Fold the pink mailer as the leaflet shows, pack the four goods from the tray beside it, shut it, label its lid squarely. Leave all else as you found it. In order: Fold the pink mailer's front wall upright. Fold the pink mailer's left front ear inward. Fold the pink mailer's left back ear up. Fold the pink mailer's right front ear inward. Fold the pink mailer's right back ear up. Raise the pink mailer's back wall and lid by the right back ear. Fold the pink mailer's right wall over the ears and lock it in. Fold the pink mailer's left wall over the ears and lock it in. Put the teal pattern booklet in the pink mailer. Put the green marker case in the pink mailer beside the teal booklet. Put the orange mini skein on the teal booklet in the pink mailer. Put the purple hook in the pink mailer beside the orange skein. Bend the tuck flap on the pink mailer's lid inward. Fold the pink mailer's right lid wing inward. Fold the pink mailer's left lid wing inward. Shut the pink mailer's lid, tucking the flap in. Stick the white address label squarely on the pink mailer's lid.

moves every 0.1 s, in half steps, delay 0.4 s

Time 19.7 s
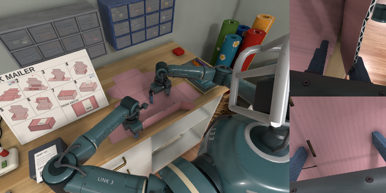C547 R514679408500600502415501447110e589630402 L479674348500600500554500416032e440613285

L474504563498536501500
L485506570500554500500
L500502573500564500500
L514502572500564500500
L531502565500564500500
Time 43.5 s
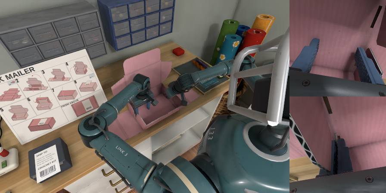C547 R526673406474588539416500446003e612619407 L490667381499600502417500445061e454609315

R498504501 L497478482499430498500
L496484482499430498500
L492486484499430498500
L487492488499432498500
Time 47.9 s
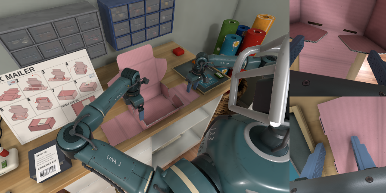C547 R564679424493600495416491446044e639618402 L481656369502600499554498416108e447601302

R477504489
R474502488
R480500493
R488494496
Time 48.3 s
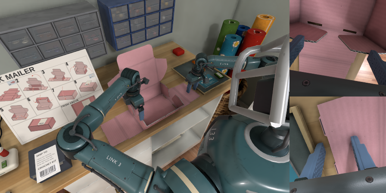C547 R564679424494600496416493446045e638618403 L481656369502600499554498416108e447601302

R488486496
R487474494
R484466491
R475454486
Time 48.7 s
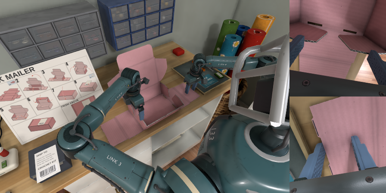C547 R562679423494600496416493446046e637618403 L481656369502600499554498416108e447601302

R466446478497498503500
R458444473493498509500
R451448467489498517500
R444460463483498523500
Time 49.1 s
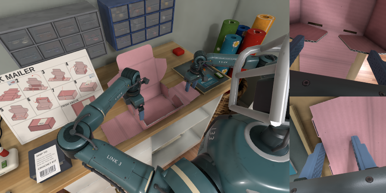C547 R561672422494600496416493446046e636616404 L481656369502600499554498416108e447601302

R440476460481498529500
R440494460478500532500
R444512463476500533500
R449526466476500533500
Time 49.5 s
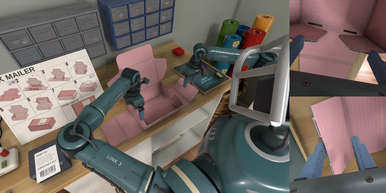C547 R553660417485598491418483446045e633613405 L481656369502600499554498416108e447601302

R460534474480500527493
R486536490495500504500
R505520507511500483482
R521504516521498471500e479468508
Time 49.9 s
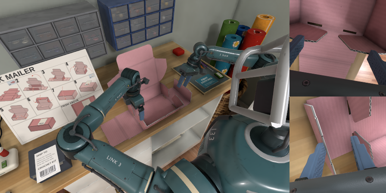C547 R541657410463590477425456451043e634617404 L481656369503600499554498416108e447601302

R529502521522500468472
R533504524520500467500
R527504522520500467500
R520506518520500469500
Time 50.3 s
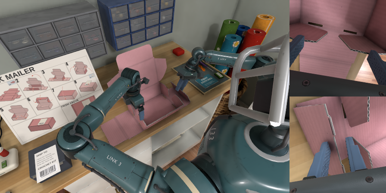C547 R542662410470593480422464449019e632617405 L481656369502600499554498416108e447601302

R513508512518500474500
R505510507509500484500
hold
R499510503499500498500
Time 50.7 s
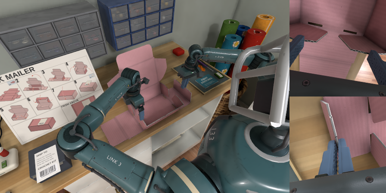C547 R549661414493600495417491445003e627612406 L481656369502600499554498416108e447601302

hold
R499508503
R496496501
R496478500
R487454494498500501500
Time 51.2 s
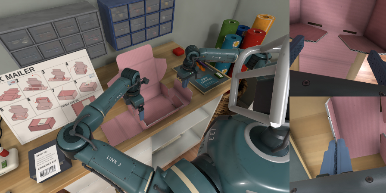C547 R550661415499600500416499445002e624611406 L481656369502600499554498416108e447601302

R478438487
R462432478
R449434468
R438448461
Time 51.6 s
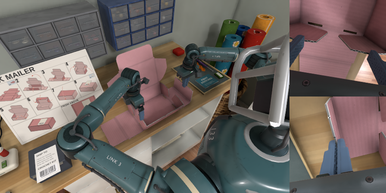C547 R549657414500600500416500445002e624609407 L481656369502600499554498416108e447601302

R433462457497498503500
R438480461
R450494470
R470506482
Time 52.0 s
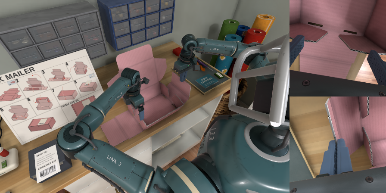C547 R541643409501600501416501446002e614602407 L481656369502600499554498416108e447601302

R489510493497500503514
R512510510
R536508527496498506524
R568504549492498514500e593514504
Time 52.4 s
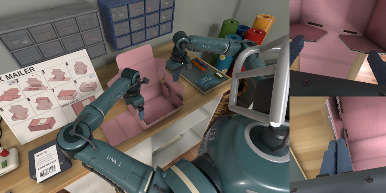C547 R532639403501600500416501445003e605600406 L481656369502600499554498416108e447601302

R591506566487500522520e629524496
R596510567483500528500
R587514561479500529500
R576520555478500532500
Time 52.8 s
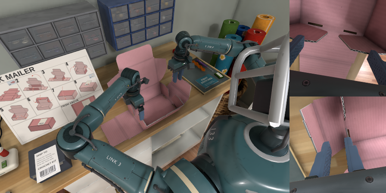C547 R539640408496600497417495445030e615602407 L481656369502600499554498416108e447601302

R565522548479500529500
R541516529487500518500
R513506512
R496500501500500500500
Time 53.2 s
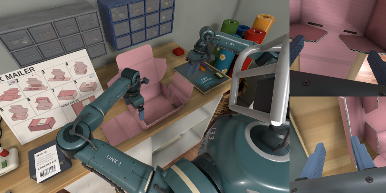C547 R558643420475595483420470447044e639609403 L481656369502600499554498416108e447601302

hold
R494506500500500500500 L496538500502500506476
R482524492495500508500 L494544500
R468548482489502517500 L494550502502500506460
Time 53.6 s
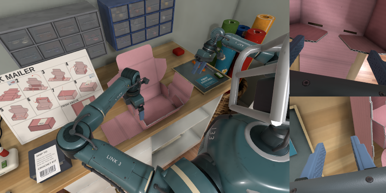C547 R564644424467592478423460449044e645612400 L481656369502600499554498416108e447601302

R464568477483502523500 L494552502502500506468
R464576477482502526500 L496550500
R470572482485500523500
R471560485489500517500e501520497
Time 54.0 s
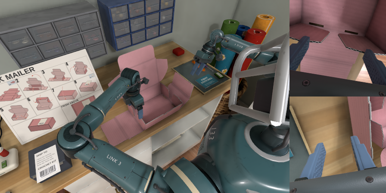C547 R561649422461589475426454451044e646614400 L481657370501600500554499416077e447601303

R463538482493500511500e491512504
R452516475 L500540494
R448502468
R448496468
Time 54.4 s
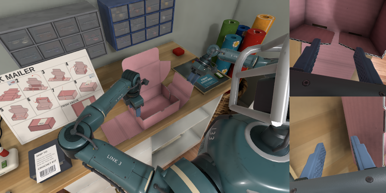C547 R554664417448578466434438457044e648621398 L480658371499600502554502416058e447602303

R450492470499500498500
R451488471500500496500
R454484474505500490500
R457484476508500486500
